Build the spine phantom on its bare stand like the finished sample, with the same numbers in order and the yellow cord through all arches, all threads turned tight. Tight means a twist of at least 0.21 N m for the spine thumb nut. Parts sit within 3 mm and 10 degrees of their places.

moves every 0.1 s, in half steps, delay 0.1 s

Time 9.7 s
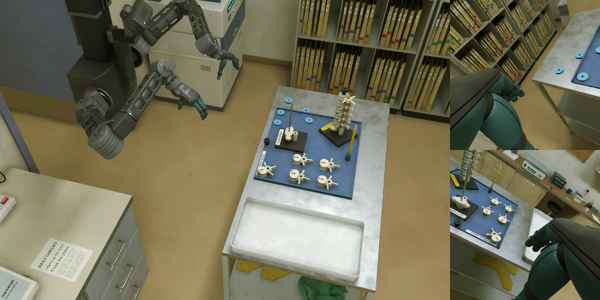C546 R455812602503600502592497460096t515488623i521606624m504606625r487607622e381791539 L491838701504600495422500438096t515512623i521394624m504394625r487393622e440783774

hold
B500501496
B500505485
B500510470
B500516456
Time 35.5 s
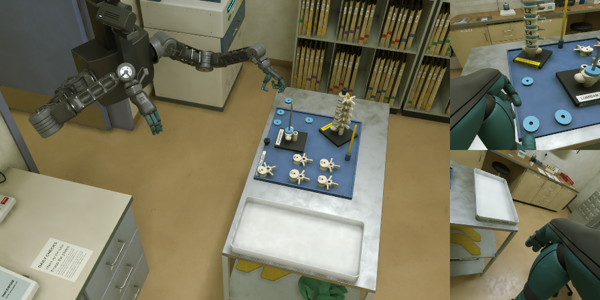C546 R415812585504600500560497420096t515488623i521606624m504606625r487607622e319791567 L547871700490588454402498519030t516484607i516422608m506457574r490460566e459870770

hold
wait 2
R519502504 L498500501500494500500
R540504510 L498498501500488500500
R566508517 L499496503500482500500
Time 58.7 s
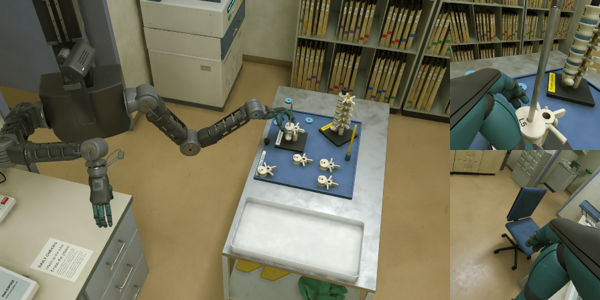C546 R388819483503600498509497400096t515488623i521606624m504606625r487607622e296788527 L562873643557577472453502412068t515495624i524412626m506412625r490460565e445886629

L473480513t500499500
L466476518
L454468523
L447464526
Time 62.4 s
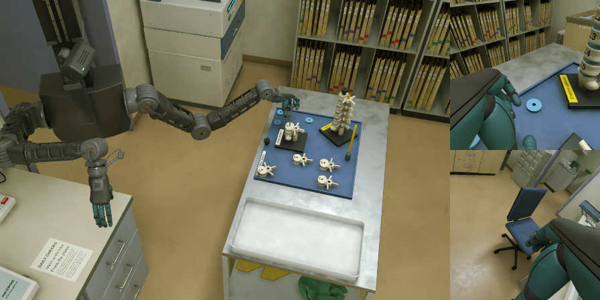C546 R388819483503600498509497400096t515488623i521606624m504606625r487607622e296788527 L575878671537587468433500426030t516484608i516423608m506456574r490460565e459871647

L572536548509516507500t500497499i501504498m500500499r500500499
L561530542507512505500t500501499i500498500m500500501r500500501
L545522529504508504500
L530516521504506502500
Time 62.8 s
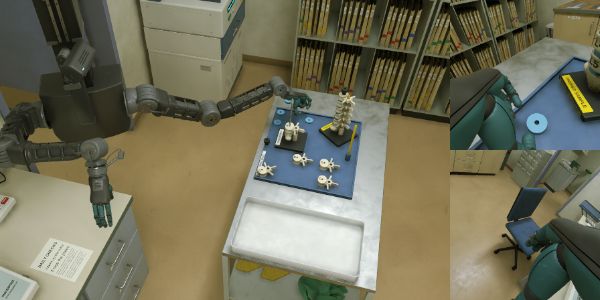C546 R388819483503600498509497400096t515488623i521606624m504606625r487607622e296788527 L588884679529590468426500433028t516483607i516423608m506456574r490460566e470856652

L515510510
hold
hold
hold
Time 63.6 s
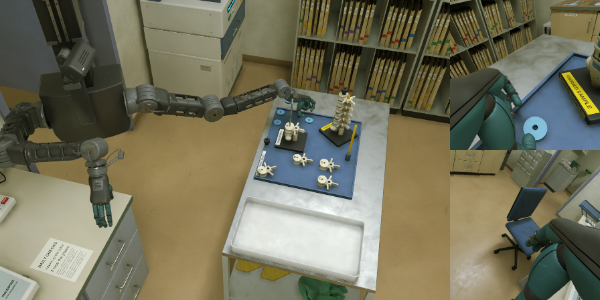C546 R388819483503600498509497400096t515488623i521606624m504606625r487607622e296788527 L591890679528591469425501434029t516484607i516422608m506456574r490460566e472852652

L512544485
L507532491
L502516498
L500506500
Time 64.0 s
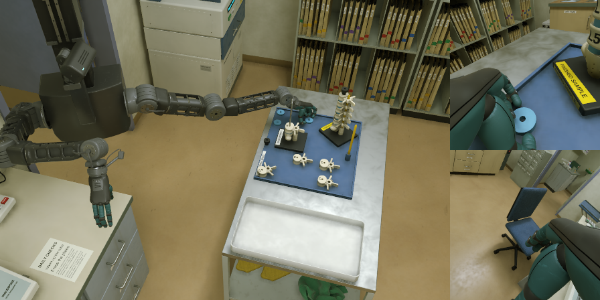C546 R388819483503600498509497400096t515488623i521606624m504606625r487607622e296788527 L594898676528591469425501434029t516484607i516422608m506456574r490460566e474849651

hold
hold
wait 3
L502500502
hold
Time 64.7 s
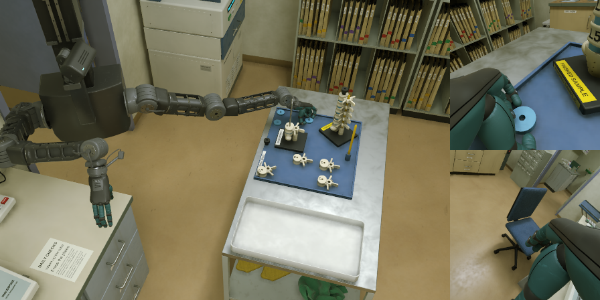C546 R388819483503600498509497400096t515488623i521606624m504606625r487607622e296788527 L594898676529591469425501434029t516484607i516422608m506456574r490460566e474848651

hold
hold
L498502500t501495500i501505500
hold
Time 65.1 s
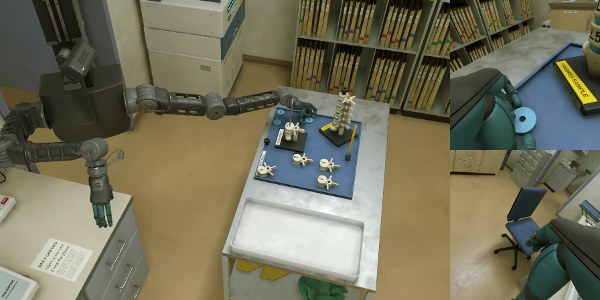C546 R388819483503600498509497400096t515488623i521606624m504606625r487607622e296788527 L594898677529591469425501434029t516483607i516422608m506456574r490460566e474848651

L500502500i500505500
Lt500497500i500505500
Li500505500
Lt499502499i500501499
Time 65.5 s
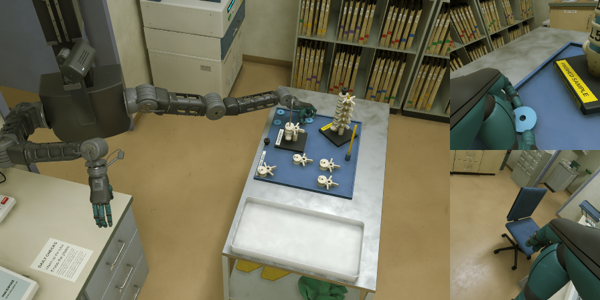C546 R388819483503600498509497400096t515488623i521606624m504606625r487607622e296788527 L594898677529591469425501434021t517479607i517429608m506456574r490460566e474848651

Lt500498499i501503498m500500499r500500498
Lt500495498i501505497m500500497r500500497
Lt501493498i501506498
Lt501493498i501508498m500500497r500500497
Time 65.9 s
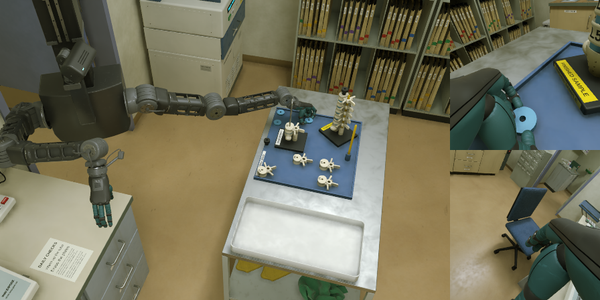C546 R388819483503600498509497400096t515488623i521606624m504606625r487607622e296788527 L594898677529591469425501434021t516479606i517430607m506456573r490460564e474848651

Lt501493498m500500497r500500497
Lm500500497
Lm500500497r500499497
Lt500493498m500500497
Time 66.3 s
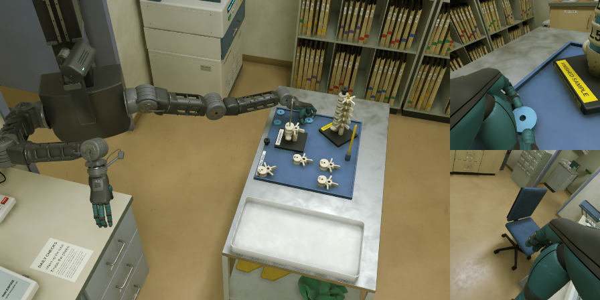C546 R388819483503600498509497400096t515488623i521606624m504606625r487607622e296788527 L594898677529591469425501434020t517478606i517430607m506456568r490460560e474848651

L500498500
L500486500m500500497r500499497
L500468498
L495448494500504500500
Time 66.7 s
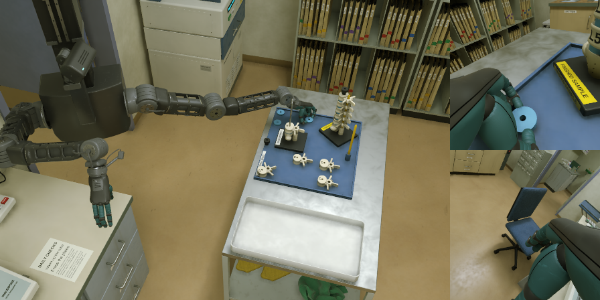C546 R388819483503600498509497400096t515488623i521606624m504606625r487607622e296788527 L594895676529591469425501434020t517478607i517430607m506456564r490458557e474849651

L491436491500510500500m500499498r500499499
L482422484500514500500
L477410478500516500500
L475406475500518500500
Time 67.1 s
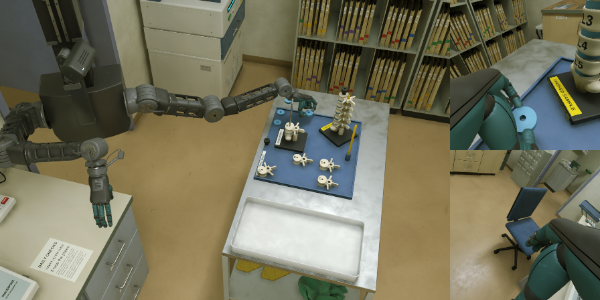C546 R388819483503600498509497400096t515488623i521606624m504606625r487607622e296788527 L591882674526591467421501439021t517478607i517430607m506455563r490457556e472852651

L473406473500520500500
L473406473498520500500
L471408473498522502500
L471408471500522502500
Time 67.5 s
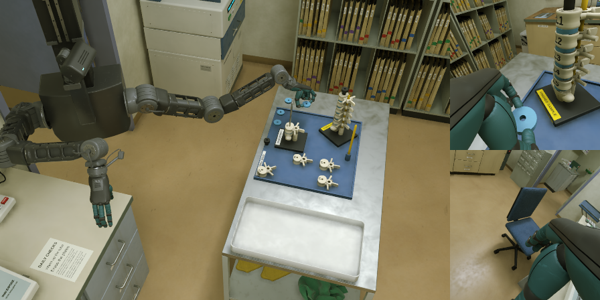C546 R388819483503600498509497400096t515488623i521606624m504606625r487607622e296788527 L585862668522591464413501451021t517478607i517430607m506455563r490457556e472853651

L472406469500522500500
L471408471500522500500e511472507
L471410471500520500500
L473420475498514500500
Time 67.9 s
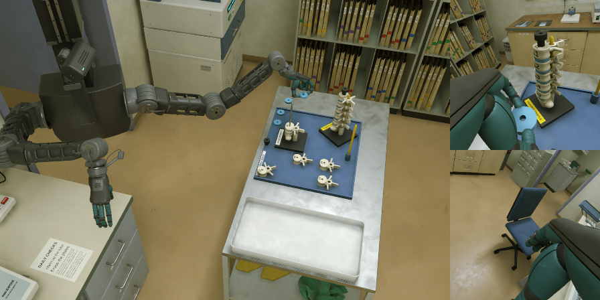C546 R388819483503600498509497400096t515488623i521606624m504606625r487607622e296788527 L578840661515591461406501467021t517478607i517430607m506455563r490457556e474847652

L477430476498510500500
L484448482
L489464489
L493482495
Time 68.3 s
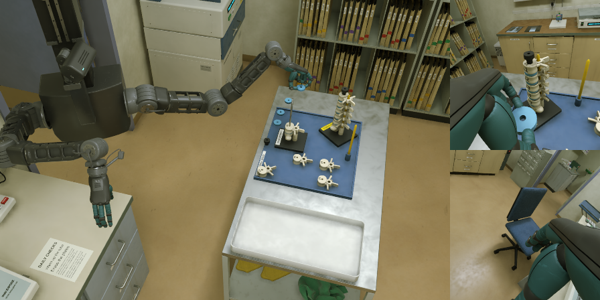C546 R388819483503600498509497400096t515488623i521606624m504606625r487607622e296788527 L574829657513591460404501471021t517478607i517430607m506455563r490457556e476842652

L498494498
hold
hold
L493502489
L483502474
